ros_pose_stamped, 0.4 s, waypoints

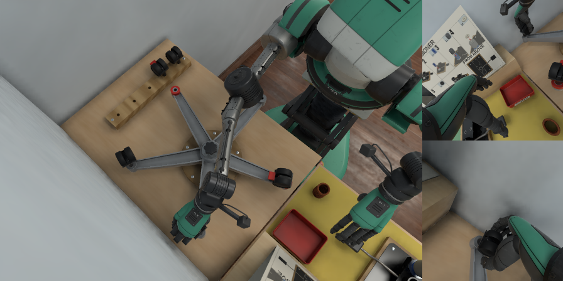R 768 -32 137, -2 -7 -100, 100 -1 -2, 64, tips 15 7 124, 21 86 125, 4 87 125, -13 87 122, -28 88 109. L 474 252 219, 0 0 -100, -100 0 0, 96, tips 15 12 123, 21 -106 124, 4 -106 125, -13 -107 122, -28 -104 102. Base. Camera 797 84 1038, -26 -27 -92, -69 73 -2
right_pose: {position: {x: 0.7680, y: -0.0315, z: 0.1372}, orientation: {x: 0.708, y: 0.705, z: -0.032, w: 0.016}}
right_gripper: {position: 0.0644}
right_thumb: {thumb_x: 0.0153, thumb_y: 0.0070, thumb_z: 0.1240}
right_index: {index_x: 0.0210, index_y: 0.0862, index_z: 0.1255}
right_middle: {middle_x: 0.0039, middle_y: 0.0867, middle_z: 0.1254}
right_ring: {ring_x: -0.0129, ring_y: 0.0871, ring_z: 0.1220}
right_little: {little_x: -0.0279, little_y: 0.0885, little_z: 0.1095}
left_pose: {position: {x: 0.4740, y: 0.2523, z: 0.2194}, orientation: {x: 0.707, y: -0.707, z: 0.001, w: 0.001}}
left_gripper: {position: 0.0960}
left_thumb: {thumb_x: 0.0151, thumb_y: 0.0120, thumb_z: 0.1231}
left_index: {index_x: 0.0211, index_y: -0.1057, index_z: 0.1242}
left_middle: {middle_x: 0.0040, middle_y: -0.1063, middle_z: 0.1253}
left_ring: {ring_x: -0.0125, ring_y: -0.1069, ring_z: 0.1216}
left_little: {little_x: -0.0281, little_y: -0.1044, little_z: 0.1022}
base: {forward: 0.0000, left: 0.0000, turn_left: 0.000}

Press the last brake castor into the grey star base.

right_pose: {position: {x: 0.7581, y: -0.0483, z: 0.1893}, orientation: {x: 0.708, y: 0.705, z: -0.032, w: 0.016}}
right_gripper: {position: 0.0641}
right_thumb: {thumb_x: 0.0150, thumb_y: 0.0065, thumb_z: 0.1241}
right_index: {index_x: 0.0210, index_y: 0.0865, index_z: 0.1255}
right_middle: {middle_x: 0.0040, middle_y: 0.0868, middle_z: 0.1254}
right_ring: {ring_x: -0.0128, ring_y: 0.0875, ring_z: 0.1219}
right_little: {little_x: -0.0279, little_y: 0.0890, little_z: 0.1096}
left_pose: {position: {x: 0.4739, y: 0.2522, z: 0.2196}, orientation: {x: 0.707, y: -0.707, z: 0.001, w: 0.001}}
base: {forward: 0.0001, left: 0.0000, turn_left: 0.000}
